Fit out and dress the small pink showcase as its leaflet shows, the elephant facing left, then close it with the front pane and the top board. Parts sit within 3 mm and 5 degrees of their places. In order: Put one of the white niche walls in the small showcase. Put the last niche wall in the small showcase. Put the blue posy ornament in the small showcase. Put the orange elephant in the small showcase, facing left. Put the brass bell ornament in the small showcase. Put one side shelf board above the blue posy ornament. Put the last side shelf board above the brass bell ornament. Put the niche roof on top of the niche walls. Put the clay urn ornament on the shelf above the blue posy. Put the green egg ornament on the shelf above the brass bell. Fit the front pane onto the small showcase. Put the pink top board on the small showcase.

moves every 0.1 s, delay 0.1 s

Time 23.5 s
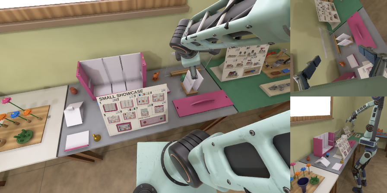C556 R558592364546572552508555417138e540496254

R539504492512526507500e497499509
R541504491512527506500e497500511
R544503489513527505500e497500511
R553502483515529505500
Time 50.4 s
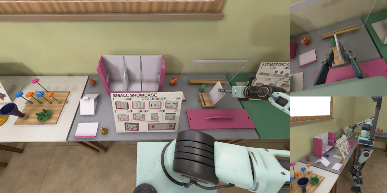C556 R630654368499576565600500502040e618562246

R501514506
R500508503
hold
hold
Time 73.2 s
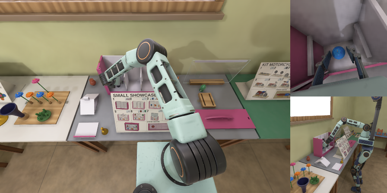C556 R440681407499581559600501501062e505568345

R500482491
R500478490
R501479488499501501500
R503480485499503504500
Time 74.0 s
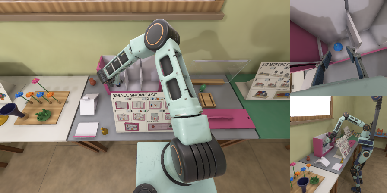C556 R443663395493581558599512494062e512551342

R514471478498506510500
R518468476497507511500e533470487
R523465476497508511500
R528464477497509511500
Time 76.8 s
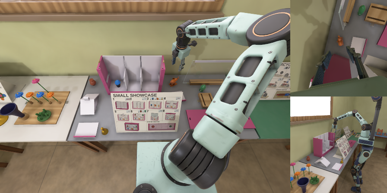C556 R555642413510598518553510416062e579538322

R503550511491504502500
R503548508494503501500
R501541505
R500530503500500500500
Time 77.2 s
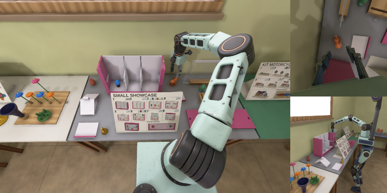C556 R556665417508600504548500412062e575562336

R501517502
R501507501
R500501500
hold
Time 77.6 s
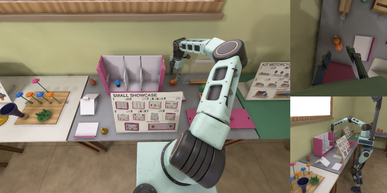C556 R556670418507600504549500413062e575565338

hold
hold
R499509500500501500494
R499519501500502500500
R500524501500502500500
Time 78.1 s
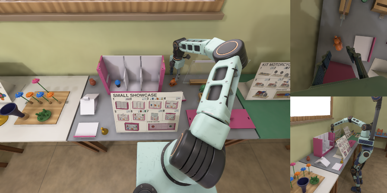C556 R556673418508600504548500412057e574567339

R501523501
R500521501
R500520500500501500500
R500516501
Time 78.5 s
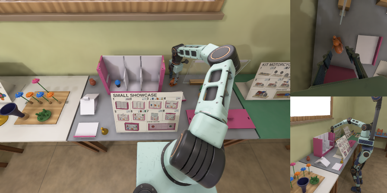C556 R556682418507600504546500411056e573572340

R501513500
R501508500
hold
hold
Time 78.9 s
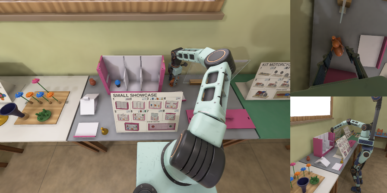C556 R557688419507600504546500411056e572576341

hold
hold
R500500500500500500467
hold
hold
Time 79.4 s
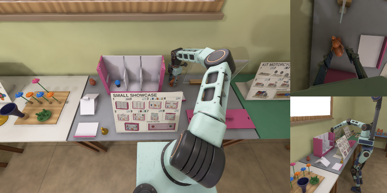C556 R557687419508600504546500411049e572576341

hold
hold
hold
R500496500
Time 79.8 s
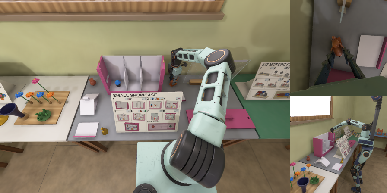C556 R557687419508600504546500411032e572576341

R500490500
R500483500
R500479500
R500480500
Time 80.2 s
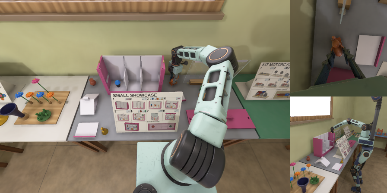C556 R556681418508600504546500411032e573572340

R500483500
R500488500
hold
hold
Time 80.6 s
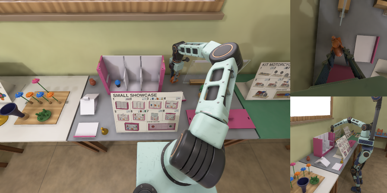C556 R557676418508600504546500411032e574569339

hold
R499499500500496499500
R499499499500492499500
R499498497501488500500
R500497495500484500500
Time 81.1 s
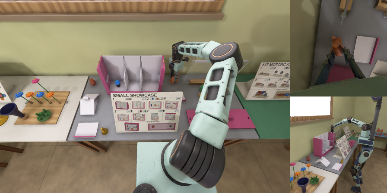C556 R556676418508600504551500414032e574568339

R500495491500482500500
R497495488500482500500
R497493484500482500500e514491489
R496491481499482500500
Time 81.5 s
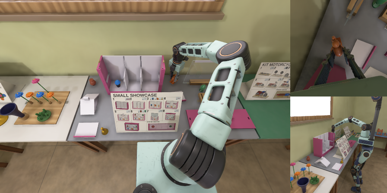C556 R556675414507600507571500430032e578565336

R496490478499482500500
R494488475500482500500
R493487470500482500500
R491486467500482500500
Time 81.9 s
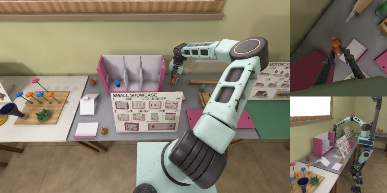C556 R554670405505599509588500453032e584558329

R489485463500482500500
R488483461500482500500
R486482459500481500500e510477475
R483482457500481500500e508478475
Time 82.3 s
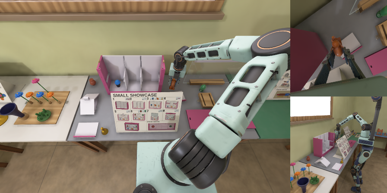C556 R549663389503599512598500479032e589546319

R478483459500482500500e503478479
R473484462500482500500e499480483
R467487471500482500500e495487492
R463490480499482500500e492493502
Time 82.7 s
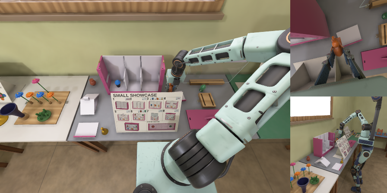C556 R540656371500599514600499508032e590536309

R462492489499482500500e490499511
R461493496499482500500e490503515
R464494500499482501500
R467493501499481501500
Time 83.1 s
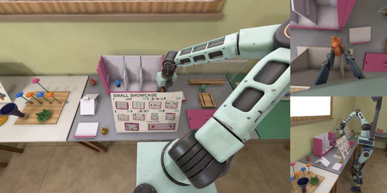C556 R523652365497599513594498535032e586535313

R471493502500481500500
R473493502500482500500
R474493501499482500500
R476492501499482500500
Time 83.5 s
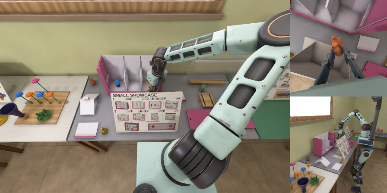C556 R509649365494599510578499563032e580538321

R477493502500482500500
R478495503500482500500e492511514
R478496505500482500500e491513515
R478498507500482500500
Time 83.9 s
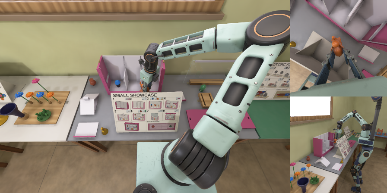C556 R500646366492599508560499580032e577541325

R479500509500481499500
R479503512500481499500
R480508517500482500500
R480512523500482500500
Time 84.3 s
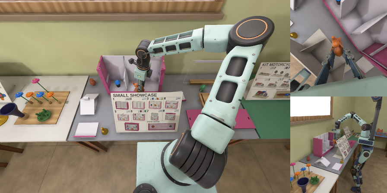C556 R490646370492600505535498594032e571546332

R481519530500483500500
R483525535501485499500
R488527535501489499500
R493525532501492500500
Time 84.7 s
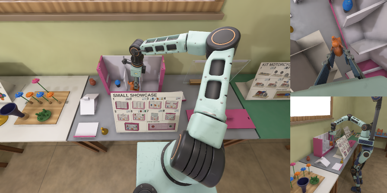C556 R481656384492600501507499600032e559561343

R496524530502495501500e487527511
R497524530502497500500
R498524529501498500500
R499522527
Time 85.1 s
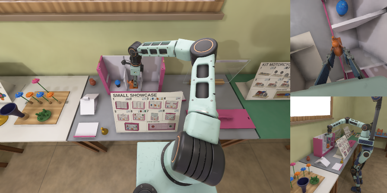C556 R479666396492600501500499600032e554570347

R500518522
R500514517502500500500
R500507509
hold
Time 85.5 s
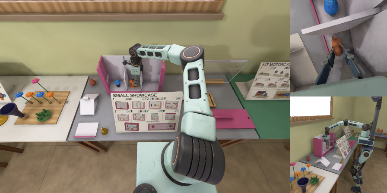C556 R479675406492600501499499600032e547578349

hold
hold
hold
R500500501
R500501503
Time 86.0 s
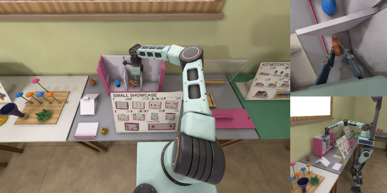C556 R479675406492600502499498600032e547578350

R500503504
R501503504
R501503504500500501500
R501503503
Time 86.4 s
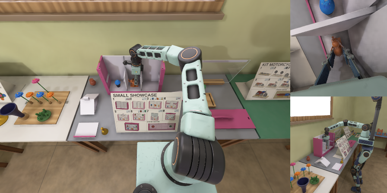C556 R479676408492600502499498600032e546580350

R500504502
R500504501
R500504500
R500504500
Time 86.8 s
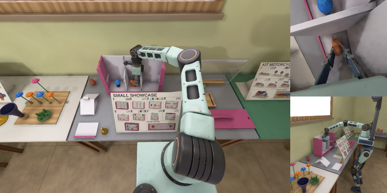C556 R479678409491600502499498600032e546581350

R500504500
R500504499
R500504499
R500499500
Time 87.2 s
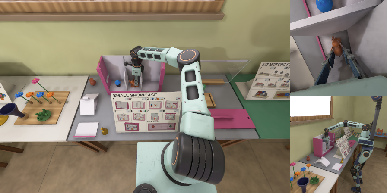C556 R479680409491600502499498600032e546582350

hold
hold
hold
hold
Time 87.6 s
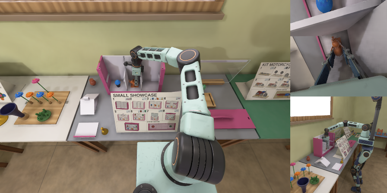C556 R479679409491600502499498600032e546582350

hold
R500500500500500500514
hold
hold
hold
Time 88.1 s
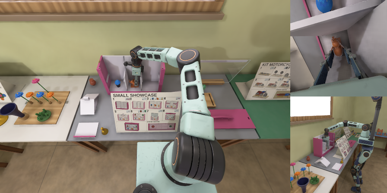C556 R479679409491600502499498600046e546582350

R500497499
R500489499
R501483500
R501481500
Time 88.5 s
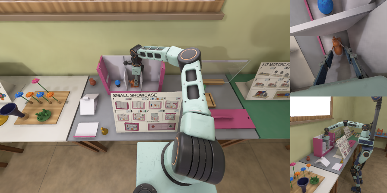C556 R479676409491600502499498600046e546581350

R500481499500501501500
R498482496501504502500
R494478491504506504500
R488470483507508506500
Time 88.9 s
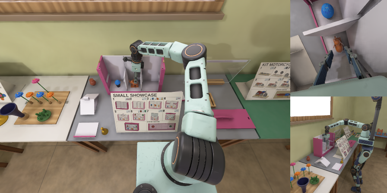C556 R479668408489599504503496600046e549575349

R484464476510510507500
R481462471511510507500e519459484
R480463469510509506500e512462484
R479464469509509506500
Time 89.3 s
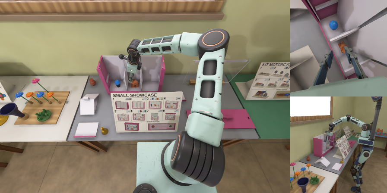C556 R471652397481596522518482597046e558559343

R478465469508509506500
R478466468508508506500
R476467467508508506500e490467485
R476469467506508505500e486472487
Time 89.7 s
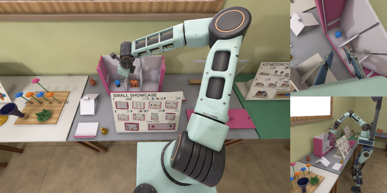C556 R462637382476590537532471590046e557542336

R474471466505508505500e481475488
R472474464505508505500e477478489
R471479462504508505500e472481492
R470486461502509505500e469486495
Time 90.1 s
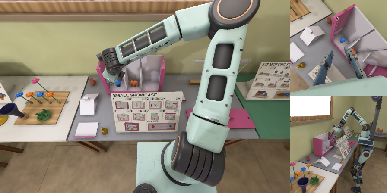C556 R450625366475584548545466583046e549530330

R470493459500509506500e465491497
R471502458499509506500e462496500
R474510457498509506500e460502503
R478520458497509506500e459509505
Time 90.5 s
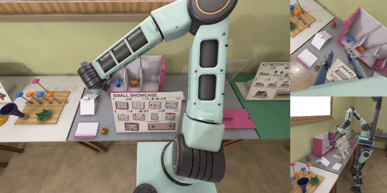C556 R438623348475582552559471575046e534526329

R483527460497509506500e460514507
R488532462496509506500e461518508
R492536463496509506500e463522509
R495539465496508506500e464526508
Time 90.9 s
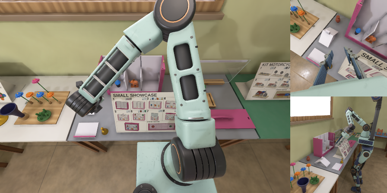C556 R431636331475582551571480567046e516531332

R497541466496508507500e464530508
R500541468496508507500e464535506
R501541470497508507500
R502539473498507507500
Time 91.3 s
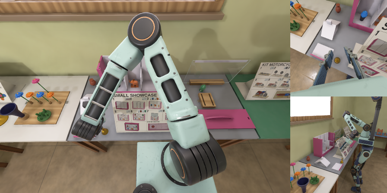C556 R430654316473582550581491558046e500545335

R502532478498506506500
R502523484498504505500
R502515491499502503500
R501507496
